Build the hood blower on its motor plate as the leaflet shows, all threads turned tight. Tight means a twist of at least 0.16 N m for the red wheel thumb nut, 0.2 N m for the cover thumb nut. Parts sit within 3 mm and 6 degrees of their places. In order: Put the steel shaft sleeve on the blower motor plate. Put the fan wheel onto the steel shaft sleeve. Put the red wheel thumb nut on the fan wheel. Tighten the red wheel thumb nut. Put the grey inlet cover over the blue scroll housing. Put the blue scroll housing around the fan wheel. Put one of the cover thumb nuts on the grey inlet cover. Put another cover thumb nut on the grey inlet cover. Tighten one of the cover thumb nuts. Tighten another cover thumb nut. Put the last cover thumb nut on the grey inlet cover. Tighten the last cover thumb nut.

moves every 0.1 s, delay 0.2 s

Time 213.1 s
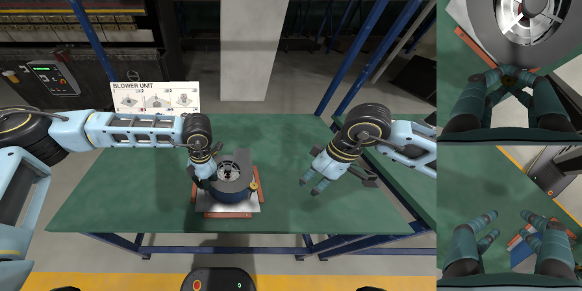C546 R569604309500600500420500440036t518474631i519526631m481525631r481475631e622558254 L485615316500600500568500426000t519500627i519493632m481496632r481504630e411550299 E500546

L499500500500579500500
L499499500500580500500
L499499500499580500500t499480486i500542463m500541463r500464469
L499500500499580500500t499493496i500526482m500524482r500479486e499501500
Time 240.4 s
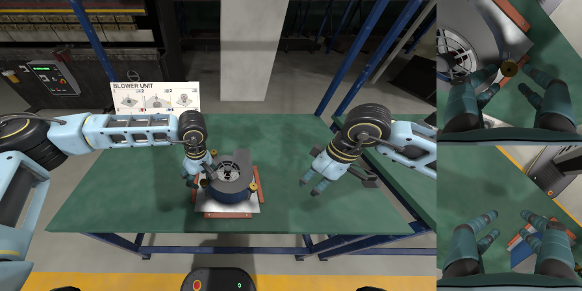C546 R569604308500600500420500440036t518474631i519526631m481525631r481475631e622558254 L482615320499600500421500439038t519527631i519474631m481476631r481524631e409552299 E500546

hold
L499488499
L498477498500499499500t500506500i500494500m500494500r500506500
L489469497500495499500t500513500i500487500m500487500r500513500
L477467496500489500500e480484487
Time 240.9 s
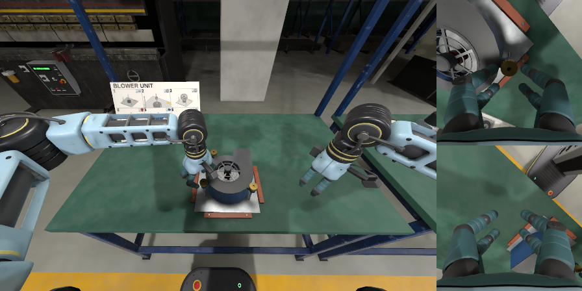C546 R569604308500600500420500440036t518474631i519526631m481525631r481475631e622558254 L481612320500600500421500439036t519526631i519474631m481474631r481526631e408551298 E500546

L457474493500483500500e465488477
L440482491500478500500e452495466
L428491489500475500500e445501456
L423498488499474500500e444506448
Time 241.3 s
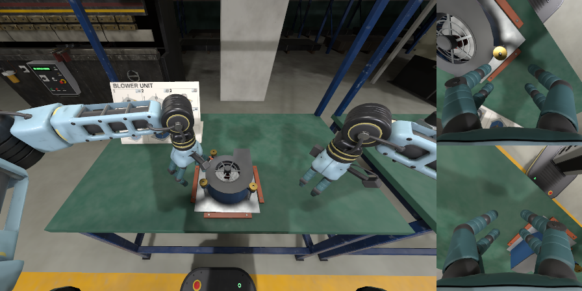C546 R569604308500600500420500440036t518474631i519526631m481525631r481475631e622558254 L473604319500600500429500429059t519538631i519463631m481463631r481537631e402548295 E500546

L423502488499474500500
L426504488499475501500
L438503489499479501500
L452503491500483501500
